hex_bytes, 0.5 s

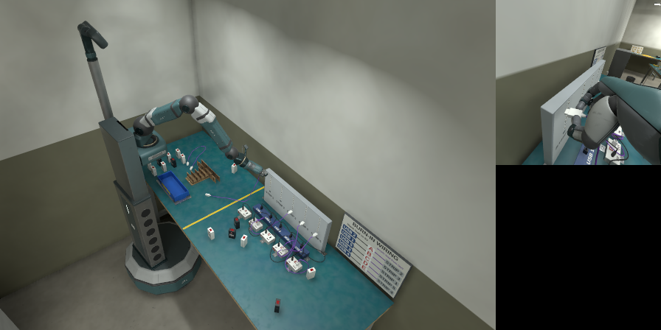R 105 1364 1525, 46 84 31, 69 -12 -71, 4, tips 16 33 107, 18 59 109, 6 45 62. Base. Camera 1617, 1 65 76, 100 -1 0

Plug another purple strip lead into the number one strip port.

3EC85DB417B78A5985FFF80D7DF82A7FD82A829800800800800800800
